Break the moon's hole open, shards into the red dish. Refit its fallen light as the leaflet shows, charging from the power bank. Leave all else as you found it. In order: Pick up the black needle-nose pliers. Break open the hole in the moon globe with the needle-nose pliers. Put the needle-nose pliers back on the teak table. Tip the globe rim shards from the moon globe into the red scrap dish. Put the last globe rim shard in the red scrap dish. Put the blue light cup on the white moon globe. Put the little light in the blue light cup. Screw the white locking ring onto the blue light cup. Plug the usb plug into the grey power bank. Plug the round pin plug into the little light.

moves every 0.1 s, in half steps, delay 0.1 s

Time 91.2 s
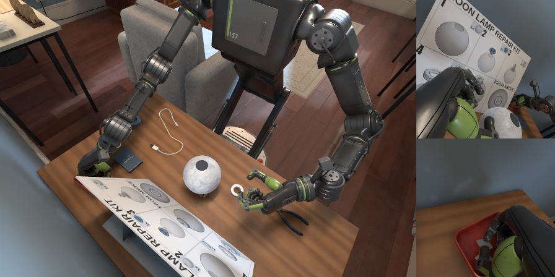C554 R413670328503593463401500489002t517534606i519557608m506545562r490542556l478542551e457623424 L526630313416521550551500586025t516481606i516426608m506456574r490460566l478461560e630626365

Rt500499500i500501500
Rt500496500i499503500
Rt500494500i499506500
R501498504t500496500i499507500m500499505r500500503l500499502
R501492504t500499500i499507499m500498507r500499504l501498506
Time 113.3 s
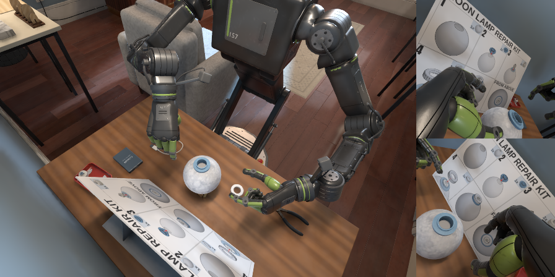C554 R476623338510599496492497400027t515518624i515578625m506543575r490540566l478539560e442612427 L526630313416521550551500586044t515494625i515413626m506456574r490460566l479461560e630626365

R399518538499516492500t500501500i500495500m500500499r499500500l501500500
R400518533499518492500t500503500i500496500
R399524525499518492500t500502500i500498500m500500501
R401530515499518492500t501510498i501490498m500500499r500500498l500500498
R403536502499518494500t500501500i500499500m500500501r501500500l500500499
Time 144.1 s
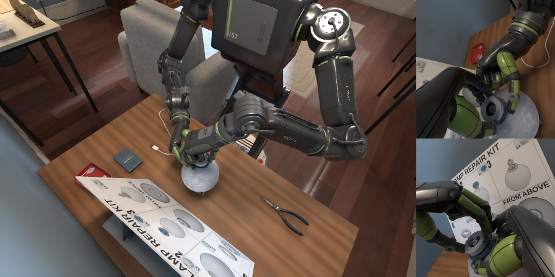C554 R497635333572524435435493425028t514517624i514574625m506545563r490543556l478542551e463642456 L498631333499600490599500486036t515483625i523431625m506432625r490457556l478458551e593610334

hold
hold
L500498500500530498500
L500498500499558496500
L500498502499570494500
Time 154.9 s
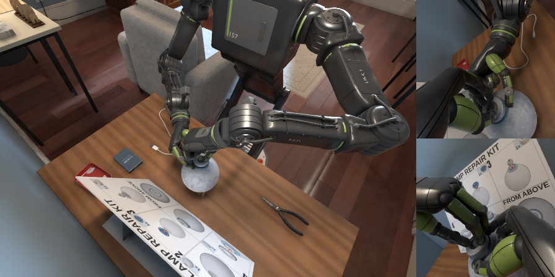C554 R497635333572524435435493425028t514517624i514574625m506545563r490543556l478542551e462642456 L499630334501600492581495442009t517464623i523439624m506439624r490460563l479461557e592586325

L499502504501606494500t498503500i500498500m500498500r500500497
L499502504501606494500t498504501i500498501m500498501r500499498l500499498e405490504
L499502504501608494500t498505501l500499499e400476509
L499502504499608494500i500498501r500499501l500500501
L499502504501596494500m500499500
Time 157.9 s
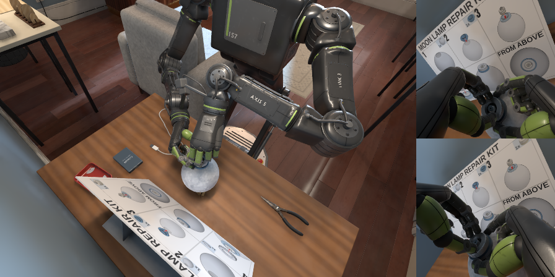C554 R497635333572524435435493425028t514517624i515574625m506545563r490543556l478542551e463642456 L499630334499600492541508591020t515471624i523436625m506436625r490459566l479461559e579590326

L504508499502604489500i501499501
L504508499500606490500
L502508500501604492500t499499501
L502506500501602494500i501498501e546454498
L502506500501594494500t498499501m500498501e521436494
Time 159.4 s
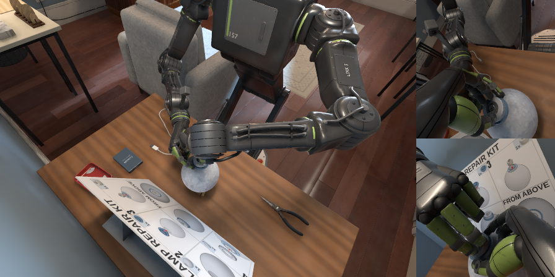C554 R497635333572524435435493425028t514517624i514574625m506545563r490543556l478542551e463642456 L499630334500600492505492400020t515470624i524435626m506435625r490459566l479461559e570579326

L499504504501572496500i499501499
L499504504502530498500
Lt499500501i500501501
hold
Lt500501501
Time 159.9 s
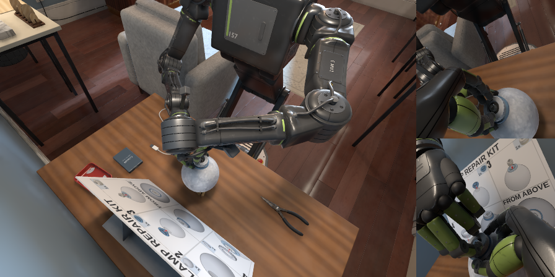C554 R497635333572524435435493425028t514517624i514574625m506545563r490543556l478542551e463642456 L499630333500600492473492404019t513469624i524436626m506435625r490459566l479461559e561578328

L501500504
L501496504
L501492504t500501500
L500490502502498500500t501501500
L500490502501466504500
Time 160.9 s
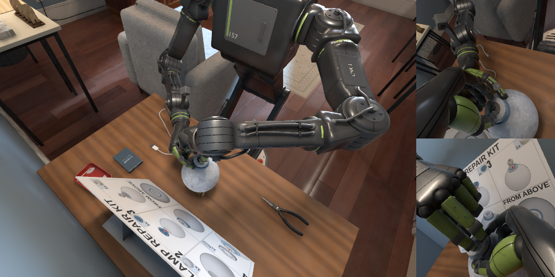C554 R498635333572524435435493425028t514517624i515574625m506545563r490543556l478542551e463642456 L499629334501600492555493417020t515471625i524436626m506435625r490459566l479461559e584579324

L500496502502402510500
L500496502501410508500
L498498502501416506500
L499498504501420506500e527500503
L501498504499422506500e513522504
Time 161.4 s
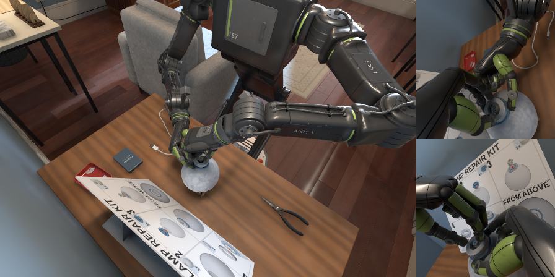C554 R497635333572524435435493425028t514517624i515574625m506545563r490543556l478542551e462642456 L499629334501600493599498485020t515471625i524436626m506435625r490459566l479461559e598576325

L502500502499418506500
L500500502499414506500
L498498502499410506500
L498500502499402506500
L498498502499398506500
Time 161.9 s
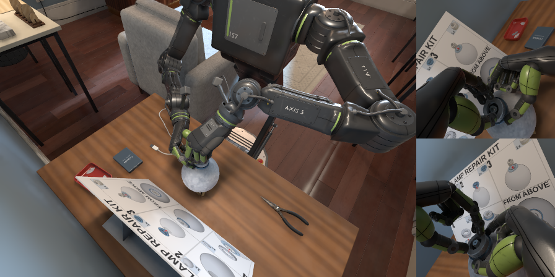C554 R498635333572524435435493425028t514517624i515574625m506545563r490543556l478542551e463642456 L499629334500600493579505561020t515471625i524436626m506435625r490459566l479461559e591582324

L501498504499394506500
L501502504499406506500
L501512504498446502500
L502516500500496498500
L504512499501548494500
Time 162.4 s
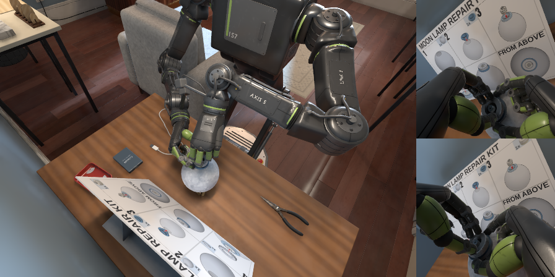C554 R497635333572524435435493425028t514517624i515574625m506545563r490543556l478542551e463642456 L499630334498600492531508595020t515471625i524437625m506436625r490459566l479461559e576588326

L504512499500588490500i500499500
L504510499500604490500i500498500
L504510499500604490500
L502510500501602492500i500497500e565472501
L502508500501598494500t500498499e543460501
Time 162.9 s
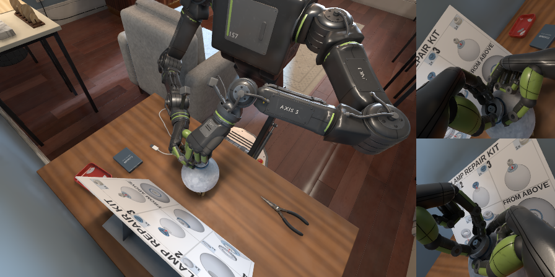C554 R497635333572524435435492425028t514517624i515574625m506545563r490543556l478542551e462642456 L499630334501600492593502537020t515472625i523437625m506436625r490459566l479461559e596582325

L502508498501590494500m501499501e520458499
L500506498499584496500e502468498
L500506498500580498500i500499501
L500506498501580496500t498497500m500498501
L500508500501582496500
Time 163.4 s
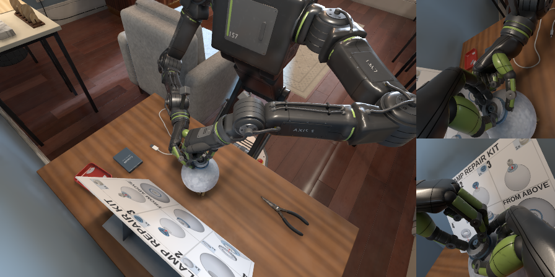C554 R497635333572524435435492425028t514517624i514574625m506545563r490543556l478542551e462642456 L499631334501600492592496461020t517471624i524435626m507436625r490459566l479461559e595576324

L498510500501590494500t497498500
L498512500501600494500
L498512502501606494500t496498500i501501500e409510503
L498514502501608494500m500499500e400500509
L496514503501606494500t495499500
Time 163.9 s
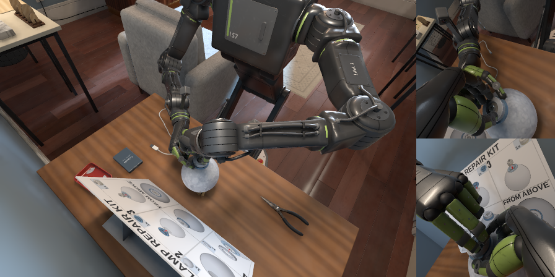C554 R497635333572524435435492425028t514517624i514574625m506545563r490543556l478542551e462642456 L500631333500600492526492404019t518469624i524435626m507435626r490459566l479461559e575578325

L497516505501606494500t493500500i500501500
L499514504501576494500t492501500m500501500
L500514502502536498500t491503500
L502514500
L502514500500502500500t492505501
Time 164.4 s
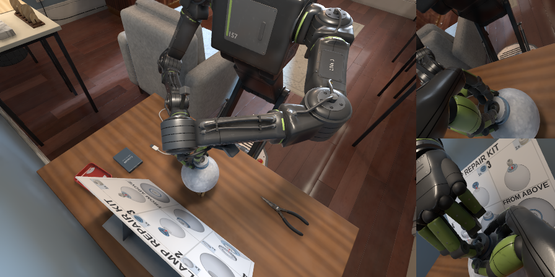C554 R497635333572524435435492425028t514517624i514574625m506545563r490543556l478542551e463642456 L499631334500600492473493404016t516467623i524436625m507436626r490459566l479461559e561578328

Lt493505501
Lt494506501
L502508500t494507501
L502500500
L500494500t495508501i500499500
L500486502502500502500t498507501
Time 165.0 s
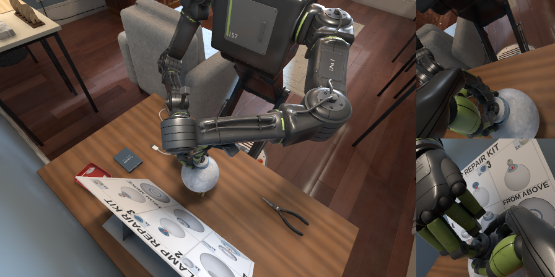C554 R497635333572524435435493425028t514517624i514574625m506545563r490543556l478542551e463642456 L499631334501600492473492404019t511470624i524436626m507436626r490459566l479461559e561577328

L501484504501468504500t501504501e531490491
L502490502499426506500t504498500e570496482
L504496499501400508500t505496500e594502480
L502496500502390510500t504496499
L502498502502390510500
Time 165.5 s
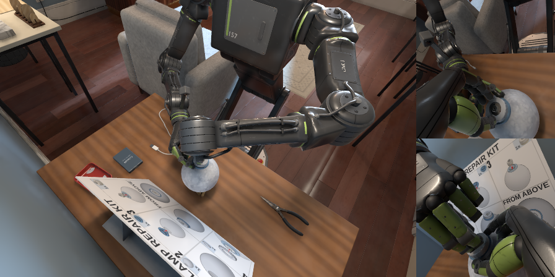C554 R497635333572524435435492425028t514517624i515574625m506545563r490543556l478542551e463642456 L499629334501600492528492404022t513473625i524436625m507436626r490459566l479461559e579577324

L500496502502390510500
L500498502501400508500
L498496502501412508500e553480503
L498498502501420508500
L501498504501424506500e525494504
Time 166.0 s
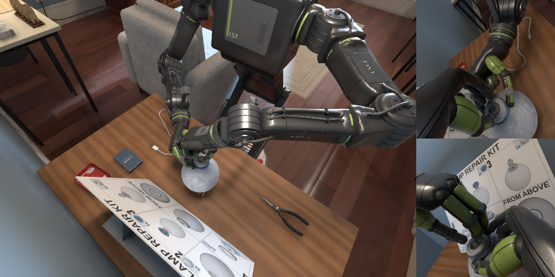C554 R498635333572524435435493425028t514517624i515574625m506545563r490543556l478542551e463642456 L499629334501600492594497465020t515471624i524436625m507436626r490459566l479461559e597574324

L501500504501424506500e515526504
L501500504499420506500e501554504
L500500502499406506500e479574506
L500500502499404506500
L498496500499440506500
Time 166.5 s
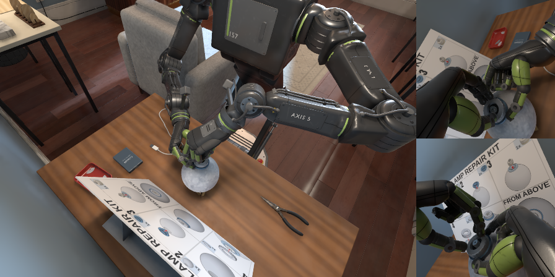C554 R498635333572524435435493425028t514517624i515574625m506545563r490543556l478542551e463641456 L499629334500600493591503540020t515471624i524436625m507436626r490459566l479461559e595586325

L498496500498478502500
hold
hold
hold
hold
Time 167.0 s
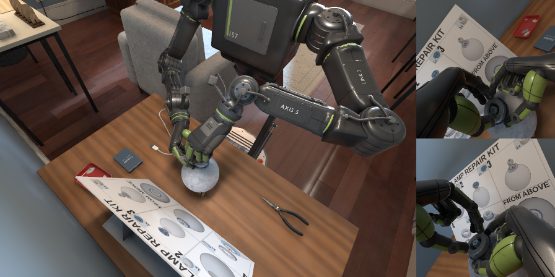C554 R497635333572524435435493425028t514517624i515574625m506545563r490543556l478542551e463641456 L499629334499600492583505556020t515471624i524436625m507436626r490459566l479461559e593586325

hold
L500500502
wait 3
L500506502
L502514502
L502516502
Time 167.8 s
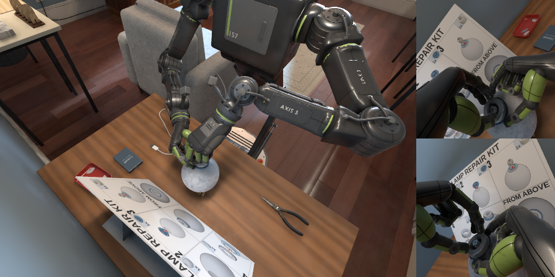C554 R497635333572524435435493425028t514517624i515574625m506545563r490543556l478542551e463641456 L499630334499600492583505556020t515471624i524436625m507436625r490459566l479461559e593587326

L502516502500506498500
L502516500501534496500
L502516500501564492500
L502516500501580492500t499499501m500498501
L502514500501582494500t497499501
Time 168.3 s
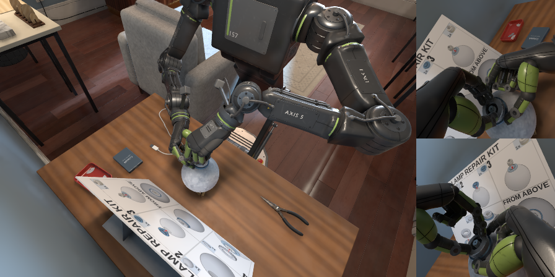C554 R497635333572524435435492425028t514517624i515574625m506545563r490543556l478542551e463641456 L499630334500600492596503527018t518471624i523437625m506437625r490459566l479461559e598585326

L504514499501582494500t495500501m500497501
L504514497499582494500i501499501m500497501
L501512496499582494500t492503500
L501512494501578494500t490505501m500497501
L499512496502552498500t489507500i500500499
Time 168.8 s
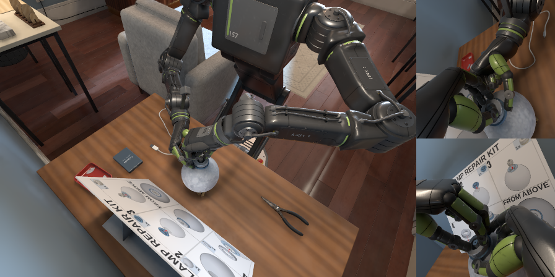C554 R498635333572524435434492425028t514517624i514574625m506545563r490543556l478542551e463641456 L499631334500600492589496454014t519466624i524435626m506437625r490459566l479461559e593583325

Lt490508501m500496501
Lt490509501
Lt490509501
Rt502516497i502484497 L501510496t491510501m501498501
Rt501505499i501495499 L502502498t491510501
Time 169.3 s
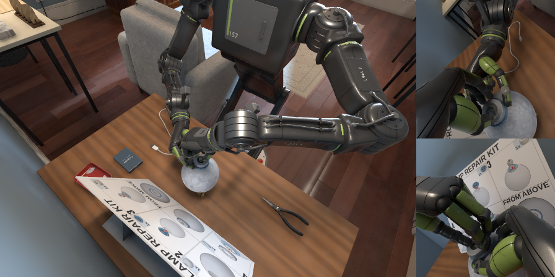C554 R497635333572524435434492425028t514517624i514574625m506545563r490543556l478542551e463641456 L499631334500600493581496442017t515467623i524435625m506435625r490459566l479461559e592584325

Rt500499500i500501500 L502490498498498500500t492510501
Rt500497500i500503500 L502474500500486502500t496508501m500499501
Rt500495500i500505500 L501460506500474502500t503501500m500501500
Rt500484500i500517500m500499505r500498504l500500503 L501460508500466502500t507495500
Ri500516500m500498507l500499503 L501468506498468502500t506494500m500502499e518478499
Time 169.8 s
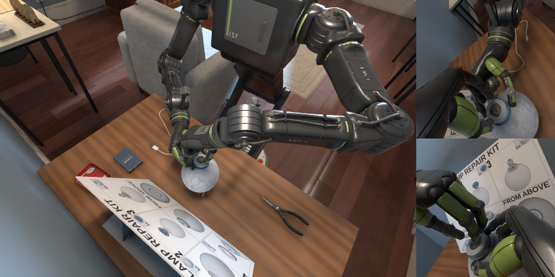C554 R498635333572524435435493425035t514512624i515579625m506545563r490543556l478542551e463641456 L499625334500600493588496453027t509476624i524435625m507434626r490459566l479461559e595581325

Rt501490500m500498507r500498507l501498506 L501482504500480502500t504495500e508482499
Rt501498500m500500506l500499503 Le502494500
Rm500500505r500500504l500500503
Rr500500502l500500502
Rr500500502
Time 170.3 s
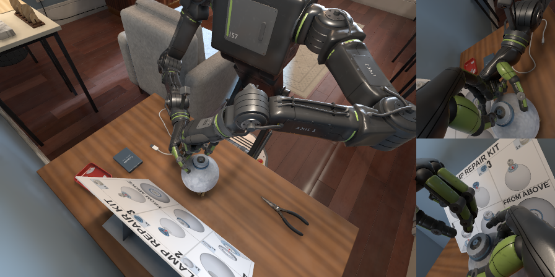C554 R497635333572524435435493425053t515500625i514594625m506543573r490541564l478540557e463642456 L499622334500600493593498464020t515471624i524435625m507435625r490459566l479461559e596579325

Rr500500502 Lt500504501i499494502m499504498
Rl500500501 Lt500517502i498483503m498515486
Lt501528501i496469501m499522467
Lt501535498i493468497m501517460
Rl501499501 Li495479497m501503469
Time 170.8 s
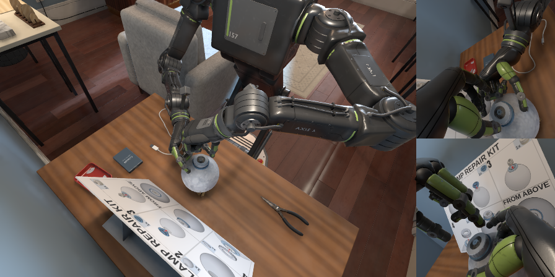C554 R498635333572524435435493425053t515500625i514594625m506543574r490541566l478540559e463642456 L499623334500600493593498464051t515498626i520405627m505458592r490459566l479461559e596579325

Lt500515497i495489497m501500484
hold
Lm500500496
R499498504 L498496502t500494501i500505501
R492492512 L491494508500496502500t500488501i500516500
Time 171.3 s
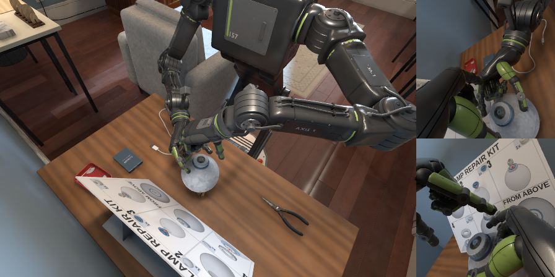C554 R497635333572524435435493425053t515500625i514594625m506543574r490540566l479539560e462642456 L499622334500600493593498464070t515511623i515396624m506456575r490459566l479461559e596579325

R481486521 L482492513504488501500t500486501i500516498
R463478535 L468488524509480503500t500488497i500514492
R449478543503500504500 L455484532511474504500t500489491i501513484
R429488545510500510500 L446484538513470506500t500488483i501511486
R414500543517500517500e407430536 L446492538515466506500t500491486i501509492
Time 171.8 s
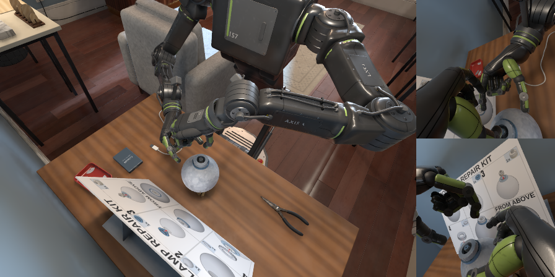C554 R486632342571529436435493425053t515500625i515594625m506543574r490540566l479539560e451636464 L490620341497600501598503483034t516489616i516423610m506456574r490459566l479461559e589578324

R406508543522498521500e403416535 L448504537515466506500t501489491i501509498
R405510541524498522500e414412533 L450516537515466506500t501489497i501505500
R407514538524498522500e430414528 L450526539515466507500t500496499i500501499
R408518534522498523500e443418522 L454530538515466507500t500498498i501505498m500500499r500500499l500500499
R411526527522500523500e458430513 L456536538515464506500t500500499i500502500m500501500r500501500l500500501
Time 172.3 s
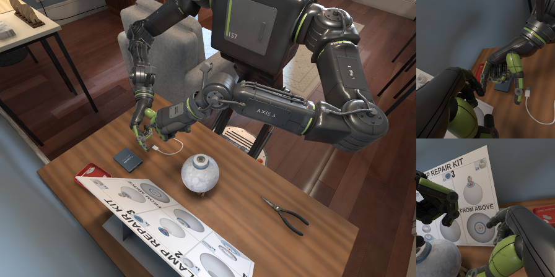C554 R460636352563555445436496423053t515500625i515594625m506543574r490540566l479539560e430614472 L475625351490599514599508515019t516478606i517430607m506456574r490459566l479461559e578583325

R412534521522500525500 L455538536515464506500t500499500m500500501
R415542513524498524500 L459542533515466506500t500499500i500501500m500500501l500500501
R420548508524498522500 L464546528513466506500t501494499i501506498m500500497r500499498l500500498
R423550503522498521500 L468550526514466508500t500499500i500501500m500500499r499500500l500500499
R431550502520500521500 L473554523515464507500t500499501i499498501
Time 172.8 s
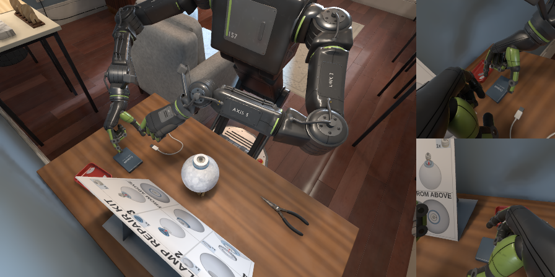C554 R436650356549577460438499422053t515500625i515594625m506543574r490540566l479539560e425603470 L463636360479595522588509546012t517473605i518436606m506457573r490460565l479461559e567596330

R450534503515500516500 L479558518515466506500t500501501i499496501m500500502l500500501
R470520501510500510500 L482562515513466506500r500500501
R488508500 L484566513513466506500
L488568512515466506500e488558539
L490566512515468506500e490552538
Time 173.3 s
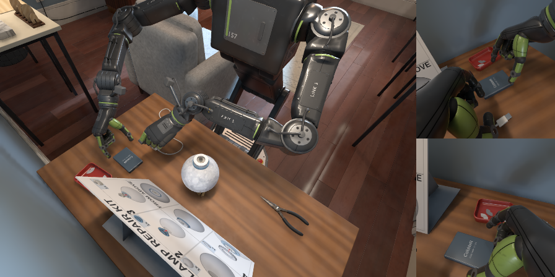C554 R428656356543584466438500422053t515500625i515594625m506543574r490540566l479539560e425603467 L457653365466590527568504573015t517474606i517432608m506457574r490460566l478461560e563613340

R502498502 L491562510511470506500e491550540
L493546509509476505500
L497528507507484503500
L500512502
L502502500
